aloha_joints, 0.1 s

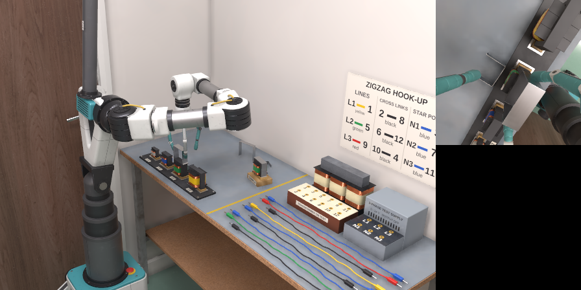R joints 105 42 -90 127 -83 90 83, 365 -82 918, 2 1 -100, -100 -2 -2, 83, tips 0 -53 199, 40 21 200, -39 23 200. Torso joints 269. Base. Camera -622 -1761 1837, 51 75 -42, 82 -57 0
[1.828, 0.738, -1.572, 2.213, -1.448, 1.579, 1.452, 0.47, 0.000, -0.053, 0.199, 0.040, 0.021, 0.200, -0.039, 0.023, 0.200, 0.269, 0.000, 0.000, 0.000]

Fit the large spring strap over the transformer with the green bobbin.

[1.811, 0.739, -1.583, 2.219, -1.472, 1.567, 1.456, 0.45, 0.000, -0.053, 0.199, 0.036, 0.021, 0.200, -0.036, 0.022, 0.200, 0.269, 0.000, 0.000, 0.000]
